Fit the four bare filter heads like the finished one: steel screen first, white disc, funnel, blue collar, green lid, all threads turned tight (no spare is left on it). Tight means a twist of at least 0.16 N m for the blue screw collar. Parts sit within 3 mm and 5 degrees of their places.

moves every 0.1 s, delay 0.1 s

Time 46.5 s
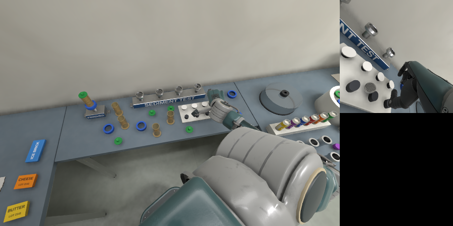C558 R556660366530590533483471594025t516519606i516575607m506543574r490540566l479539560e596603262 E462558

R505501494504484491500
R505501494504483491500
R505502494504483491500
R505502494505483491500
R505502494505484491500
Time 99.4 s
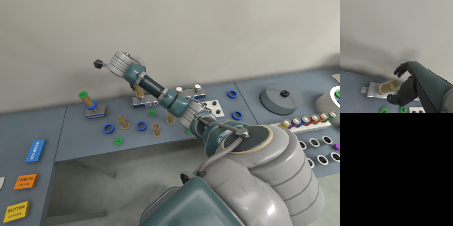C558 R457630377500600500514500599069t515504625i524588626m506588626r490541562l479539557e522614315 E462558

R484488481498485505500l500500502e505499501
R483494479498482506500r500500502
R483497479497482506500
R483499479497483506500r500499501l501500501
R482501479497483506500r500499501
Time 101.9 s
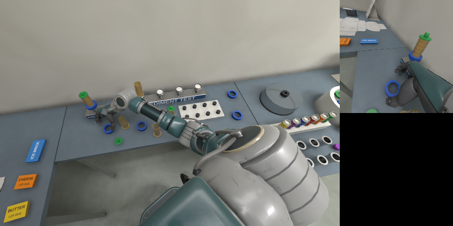C558 R419665336480591463413500549075t515502625i524592626m506592626r490540566l479539559e521624302 E462558

hold
R500506499t500503500i500497500m500495500
R500514498
R500518498t500503500i500497500m500495500
R500517498t500503500i500496500m500495500
R500513499t500503500m500495500
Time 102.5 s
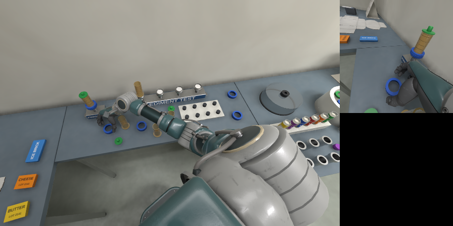C558 R419671336480591463413500549066t515505625i524588626m506586626r490540566l479539559e521625300 E462558

R500508499t500503500i500496500m500495500
Rt500503500i500496500m500494500
Rt500504500i500496500m500494500
R500500498i500496500m500494500
Rt500504500i500495500m500494500
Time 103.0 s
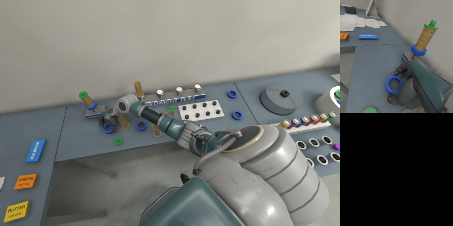C558 R419674336480591463413500549054t515510625i524582626m506577626r490540566l479539559e520625300 E462558

Rt500504500i500495500m500494500
Rt500499500i500495500m500499500
Ri500494500m500500499
Ri500494500
R500495499i500494500
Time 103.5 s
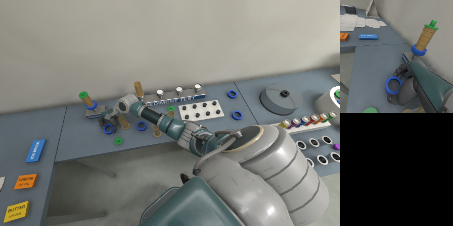C558 R419674336480591463413500549051t515509625i524574626m507575625r490540566l479539559e520625300 E462558

R500486499t500506499i499498499m500497499
R501471501t500514499i499496499m500494499r500500498l500500498
R503459502t501520498i499493498m499492498r500500497
R507451507500502500500i499491498r500500497l501500497
R512448511500504500500t501519498i499489498m500491498r500500497
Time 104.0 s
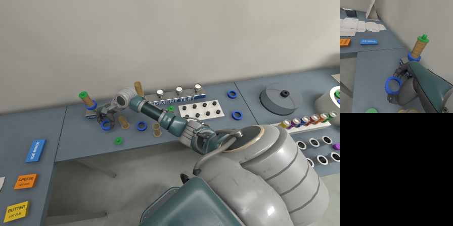C558 R421658337479591464414500550047t515512624i524573625m506574625r490540563l479539557e523623303 E462558

R518450517500507500500r500500497l501500498
R522455522500509500500r500500497l500500498
R527460528500510500500r500500497l500500498
R530465531500512500500
R533472534499513500500r500501497l500501498
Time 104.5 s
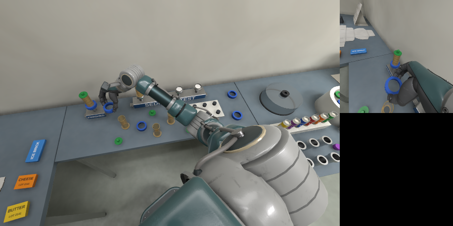C558 R433635351473591468423500564047t515511624i524573625m507573625r490540559l479539554e531619310 E462558

R535478536499514500500
R536483538500515500500
R536488538500515500500t502520497r499501499l500501499
R535493536500513500500
R532498533500511500500
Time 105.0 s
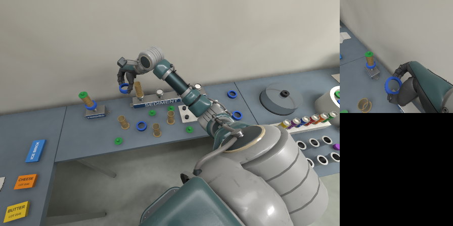C558 R451627371465590475442500582046t515511624i524573626m507573625r490541557l478541552e541615313 E462558

R524503525500508500500r500502499l500501499
R515506515
R507505506501502499500
R502502501
hold
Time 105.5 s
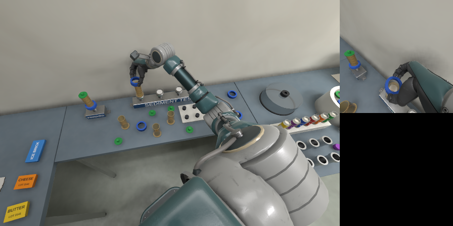C558 R459629379464591478449500586046t515511624i524573626m507573625r490543556l478542551e544614314 E462558

hold
hold
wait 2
R501503500500500503500
R503507501499500505500
R503509501499500504500
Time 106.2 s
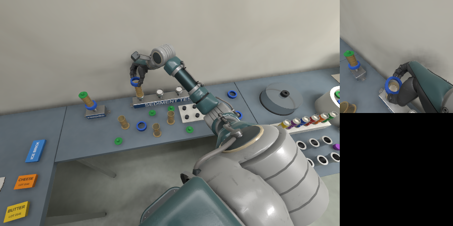C558 R459631379461589478449499586046t515511624i524573626m507573625r490543556l478542551e545615312 E462558

R501508500
R500507499
R500505499
R500503498
hold
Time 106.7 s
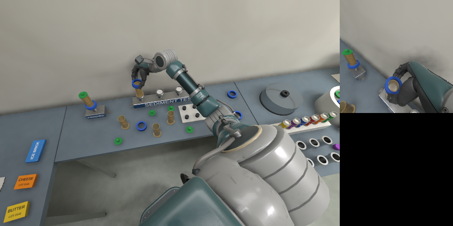C558 R459634380459589478449498586046t515511624i524573626m507573625r490543556l478542551e545616311 E462558

R498500497
R497500497
R497501497
R499502498501500499500
R500504499502500497500
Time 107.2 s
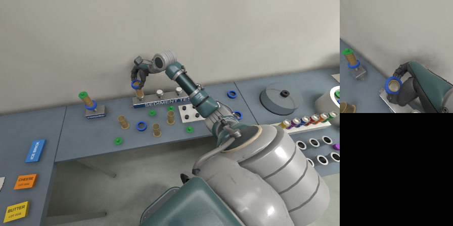C558 R459635379460589478449498586046t515511624i524573626m507573625r490543556l478542551e545616311 E462558

R500504499503500495500
hold
Rt502519498m499491497
hold
hold
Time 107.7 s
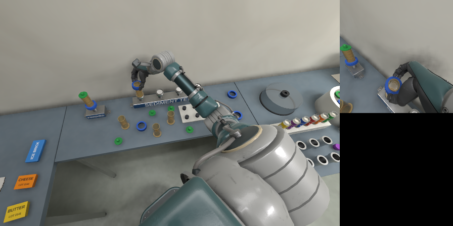C558 R459636379464591480449498586046t516511624i524573626m506573625r490543556l478542551e544616311 E462558

R499502498502500497500
R498506498504500494500
R498512497504500494500
R498516498503500496500
R499520498501500498500
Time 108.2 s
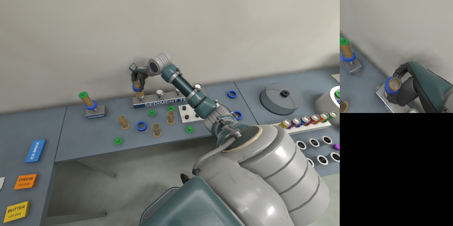C558 R459641379471594485449498586046t516511624i524573626m506573625r490543556l478542551e544616311 E462558

R500519499
R500515499
R500509499
R500504498
hold
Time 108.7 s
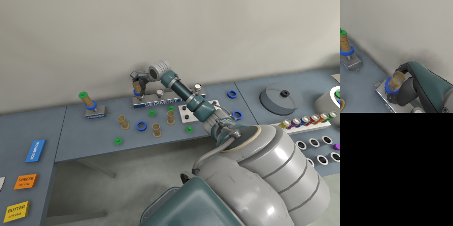C558 R459648379471595485449498586046t516511624i524573626m506573625r490543556l478542551e543618309 E462558

Rt500520498i499490498
hold
hold
R500501499
R500503499499500500500
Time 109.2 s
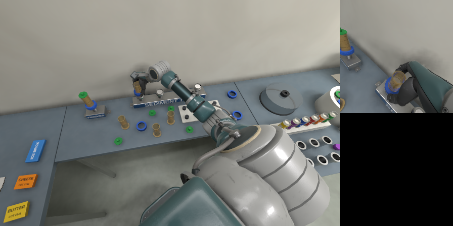C558 R459649379471595485449498586046t515511625i524573626m506573625r490543556l478542551e543618309 E462558

R500506498
R499506498
R499506498
R500505499500501500500
R501504499500503501500
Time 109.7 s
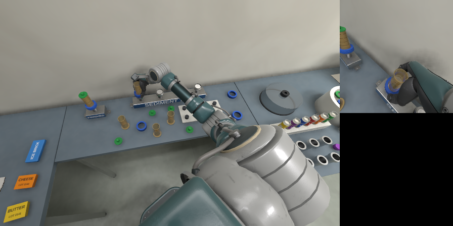C558 R458652379471594484449499586046t515511625i524573626m506573625r490543556l478542551e543619308 E462558

R501502498500506501500
R500500498500512500500
R501500497500517499500
R501500497500519500500
R501500497500518500500
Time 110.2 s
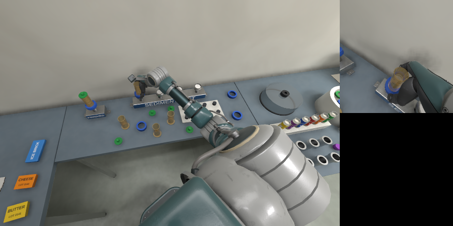C558 R459653379468594491470499595046t515512625i524573626m506573625r490543556l478542551e541623303 E462558

R501500497500515500500
R501500498500512500500
R501499498500507499500
R500499498500504499500
hold
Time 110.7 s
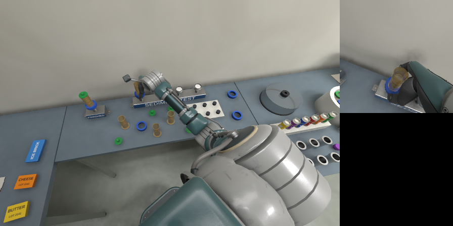C558 R459653379467594497488499599046t515512625i524573626m506573625r490543556l478542551e537625299 E462558

hold
hold
R501500497500510500500
R501500496500522500500
R500500495500536500500
R500501493499547500500e460505489
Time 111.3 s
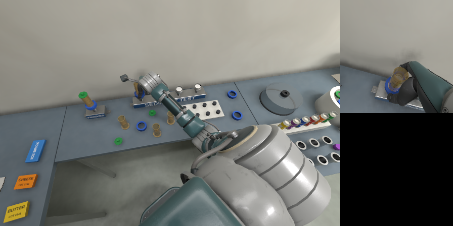C558 R459653379467594504509499600046t515512625i524573626m506573625r490543556l478542551e528629294 E462558

R498501492499554500500e465494509
R497501492499555499500e465484523
R497501493499555499500t501517497i498487497m500489497e451481519
R496501493499554499500e439478510
R495501494499545500500e444477507
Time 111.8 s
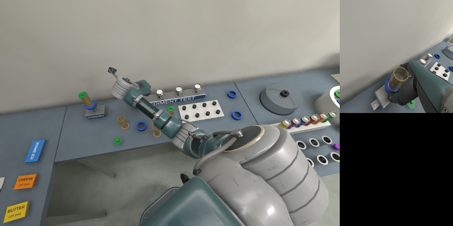C558 R459652378484594530587499550046t515512625i524574625m506574625r490543556l478542551e506622300 E462558

R495501494499534500500
R496500495499522500500
R496500496499513500500
hold
R497500496499502501500
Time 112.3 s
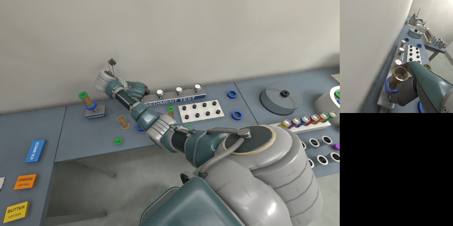C558 R459652377500594534600499505046t516513624i524574625m506574625r490543556l478542551e493615302 E462558

hold
hold
Rt499509499i499494499m500495499
R497501497500498501500t499500500i500499500m500499500
R497500497502498501500t500499500i500501500m500501500
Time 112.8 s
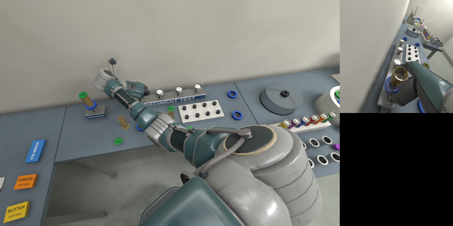C558 R459652377499594534600499505048t516513624i524576626m507575625r490543556l478542551e493615302 E462558

R498500498504497501500t500498500i500501500m500501500
R499500499505488502500t500497500i500501500m500501500
R501500500504476502500t500496500i499501500m500501500
R503500502503460502500t500496500i499506500m500506500r500498504l501498502
R503500503503448502500t499499500i499506500m500507500l500499503e569523496
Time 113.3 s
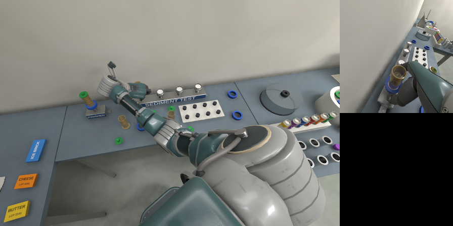C558 R459653378485592537593500537057t516508624i524581626m507580625r490542557l478542551e506623298 E462558

R503500503503443502500t499501500m500507500r500498507l501498506
R502499502502442501500i500501500m500502500l500499504e578501509
R500499502502441501500i500499500m500499500r500500504
R499498502501441501500r500500502l500500502
R499498502501446501500r500500502e553469531
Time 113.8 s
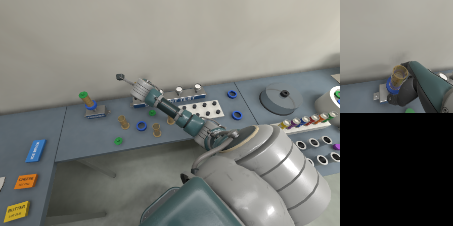C558 R458653378459591506515500599060t515509624i524584626m507585625r490541564l478540557e542622303 E462558

R498498503501452501500
R498498503500457501500r500500501l501500501
R498498503500462501500
R499497503500471501500l500500501
R500497501500481501500
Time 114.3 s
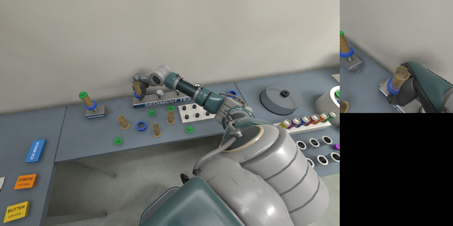C558 R458653378465591476445501583060t515509624i524584626m507584625r490541566l479540559e553607318 E462558

R500498500500490501500
hold
hold
hold
Rt500505500i500496500m500495500
hold
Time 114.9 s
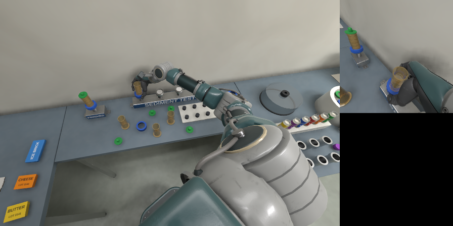C558 R458653378467590473438500578058t515510624i524583626m507583625r490541566l478540559e552606319 E462558

R500499499501501500500t500505500i500496500m500495500
Rt500499500i500495500m500495500
Ri500495500m500495500
R500499499500502500500i500494500m500495500
R500499498499510500500i500494500m500499500
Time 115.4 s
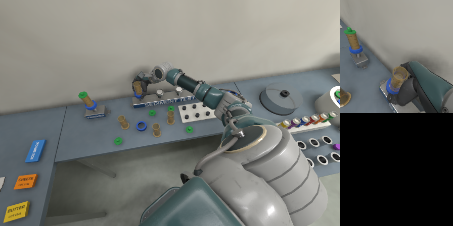C558 R458653379466591474439500579050t515510624i524575626m507576625r490541566l478540559e552606319 E462558

R501499497499521500500i500494500
R502500495500531500500m500501500
R502500495500537499500t500507500i500496499m500496499
R503500496500542499500t500514499i499493498m499492498r500500497l501500498
R503500496499549500500t501518498i498489497m499489497
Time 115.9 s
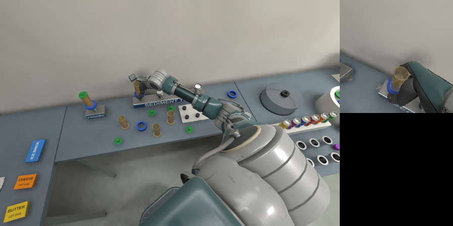C558 R458653378458591495489500599047t515513625i524573626m507577626r490541565l478540559e550615310 E462558

R502500494499556500500r500500497l501500497
R502500494499560500500r500500497
R501500493499562499500t499515498l501500498e423512483
R499500493499562499500r500500497l500500498e419497493
R498500493498561499500l500500498e418483500
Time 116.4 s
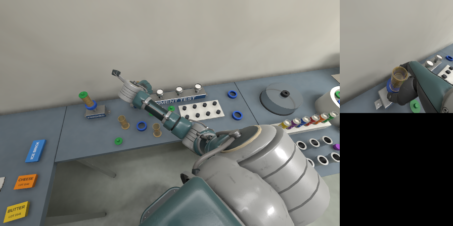C558 R459653379474590535581501558045t517513625i524572625m506575625r490540561l479540555e517625298 E462558

R497499494498552499500t498516497r500501497l500500498e429475505
R496499494498541499500e444472509
R497499494499528499500i499491498r500501498l500501498
R497499495499516500500
R498499495499507500500
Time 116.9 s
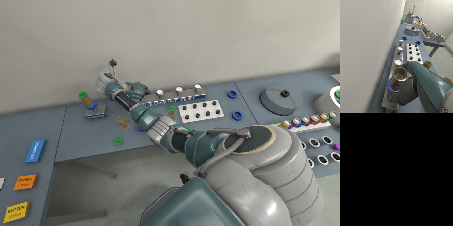C558 R460652378502590543600500496045t516513624i524572625m506575625r490541557l479541552e493615301 E462558

Rt498517498r499501499l500501499
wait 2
Rt499509499i499495499m500495499
R498499495498496500500t500501500i500499500m500499500
R499499496499486500500t500499500i500501500m500501500
R501500497499474501500t499498500i500501500m500501500
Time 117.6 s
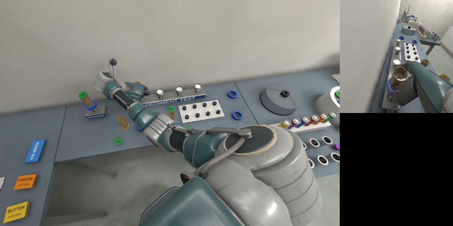C558 R460652378501590543600500497048t517512625i525574626m507576626r490542556l478542551e494616300 E462558

R502500499500458501500t499497500i500501500m500502500
R503500502500446500500i500501500m500502500e570525496
R503500502501440499500t499498500i499506500m500505500r500500502l501498502
R501500503501439500500t499501500i499507500m500503500r500498506l500499503e580503509
R500499502501439500500i499505500l500499503
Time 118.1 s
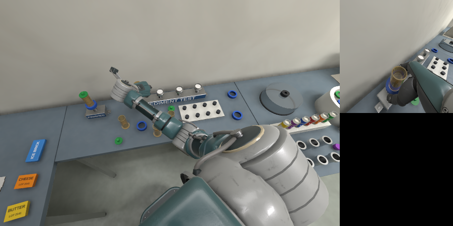C558 R459653379469591528567500574056t516509625i524579626m506581626r490542558l478540552e528626300 E462558

R499498502501439500500i500501500r500499503l500499505e570477525
R498499502501445501500t500501500r500500502
R498499502500451501500t500501500r500500502l501499504
R498499502500456501500l501500502
R498498504500461501500r500500502
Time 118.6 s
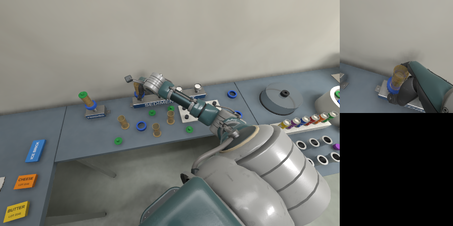C558 R458653378460591489474500597056t515511625i524582626m506582625r490540564l478539559e553611313 E462558

R499498504500469501500r500500502
R499497502500480501500
R499498500500489501500
R500498500500495500500
hold
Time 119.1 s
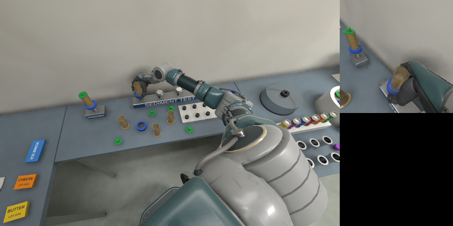C558 R458653378467591474438500578056t515511625i524582626m506582625r490540566l479539559e553605320 E462558

R500499499t499501500
hold
Rt499500500i500496500m500495500
R500499499500501500500
Ri500495500m500495500
Ri500494500m500495500
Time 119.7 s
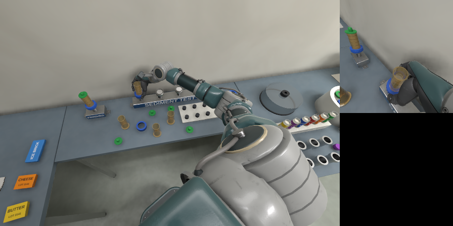C558 R458653379467591474438500578053t515510625i524579626m506577625r490540566l479539559e553605320 E462558

R500500498500504500500i500494500m500495500
R501500498500514500500i500493500m500499500
R502500497499525500500i500493500
R503500495499533500500t501502500i499497499m500498499
R503500495500538500500t501509499i499494498m500494498r500500499l500500499
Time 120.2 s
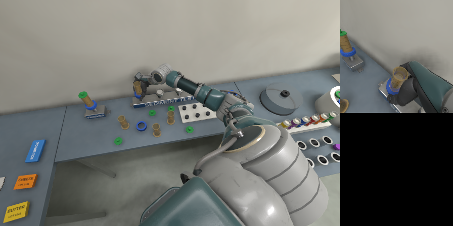C558 R458653379461590482459500591049t514510625i525572626m507576626r490540566l479539559e554609315 E462558

R503500495500544499500t501515498i498491497m499490497r500500497l500500497
R502500495499551499500t501517498i498489498m499488497l501500497
R502500495499557500500i498488498r500500497
R501500494499561500500r500500497l501501498e430522477
R500500494499562499500t500516498l500500498e421508486
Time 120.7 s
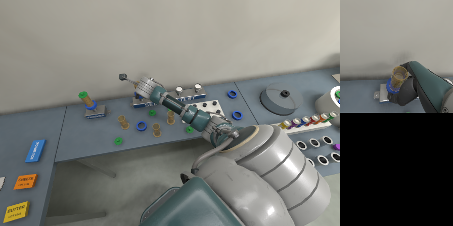C558 R459653379461590518544501590046t516513624i524572626m506575625r490540562l479539556e532625301 E462558

R499500494499562499500m500490498r500500497l500500498e417494494
R498499494498559499500t499517498i498491498m500491498r500501497l500500498e420482501
R497499495498550499500e432474507
R496499496499538499500r500501498l500501498e449473509
R497499496499524500500
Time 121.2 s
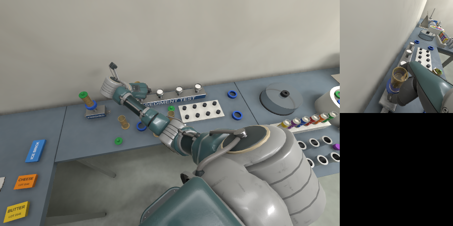C558 R460653379495590543599500511046t515512624i524571626m506574626r490541558l479540553e497617301 E462558

R498499496499513500500
Ri499491498r500501499l500501499
hold
hold
Rt500512499i499494499m500494499
R498499497499496500500t500503500i500499500m500499500
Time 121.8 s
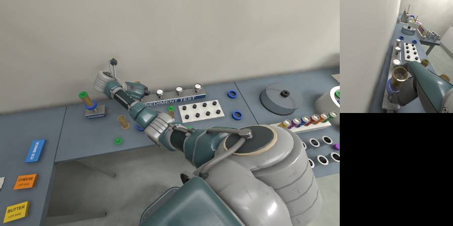C558 R460653379503590543600500494046t515512624i524571626m506574626r490542556l478541551e493614302 E462558

R499499497499486500500t500499500i500501500m500501500
R501500498500474501500t500498500i500501500m500501500
R503500500500459501500t499498500i499501500m500501500
R503500501500446500500t499497500i499501500m500502500e570524496
R502500502501440500500t500496499i500507499m500507499r500499502l500499502
